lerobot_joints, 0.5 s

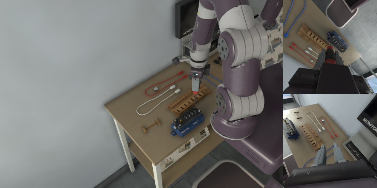R joints 27 8 55 107 98 45 -10, 409 -192 218, 52 53 -67, 84 -45 29, 26. L joints -24 16 22 125 0 17 -122, 320 71 214, 0 0 -100, -55 83 0, 30. Torso joints 808. Base. Camera -156 618 940, 60 -34 -73, -59 -80 -11
{"right_j1.pos": 27.3, "right_j2.pos": 8.2, "right_j3.pos": 54.7, "right_j4.pos": 107.0, "right_j5.pos": 97.9, "right_j6.pos": 45.4, "right_j7.pos": -9.9, "right_grip.pos": 28, "left_j1.pos": -24.3, "left_j2.pos": 16.5, "left_j3.pos": 21.7, "left_j4.pos": 124.8, "left_j5.pos": 0.5, "left_j6.pos": 16.8, "left_j7.pos": -122.4, "left_grip.pos": 32, "t1.pos": 808.0, "forward.pos": 0.0, "left.pos": 0.0, "turn_left.pos": 0.0}

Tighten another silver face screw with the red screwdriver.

{"right_j1.pos": 27.3, "right_j2.pos": 8.2, "right_j3.pos": 54.7, "right_j4.pos": 107.0, "right_j5.pos": 97.9, "right_j6.pos": 45.4, "right_j7.pos": -9.9, "right_grip.pos": 28, "left_j1.pos": -24.7, "left_j2.pos": 14.9, "left_j3.pos": 22.0, "left_j4.pos": 125.0, "left_j5.pos": -1.2, "left_j6.pos": 17.7, "left_j7.pos": -71.3, "left_grip.pos": 0, "t1.pos": 808.1, "forward.pos": 0.0, "left.pos": 0.0, "turn_left.pos": 0.0}
